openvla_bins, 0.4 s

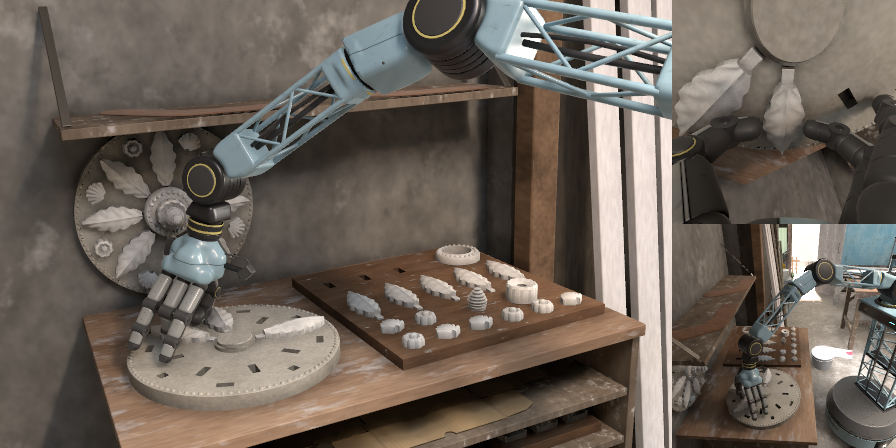R -267 184 1264, -23 94 25, -32 17 -93, 43, tips 0 -36 158, 30 106 170, 0 31 161, -30 105 171. Base. Camera 541, -5 -96 -27

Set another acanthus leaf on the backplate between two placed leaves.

162 101 132 121 151 125 83 128 127 129 128 142 119 128 130 128 128 142 118 128 128 128
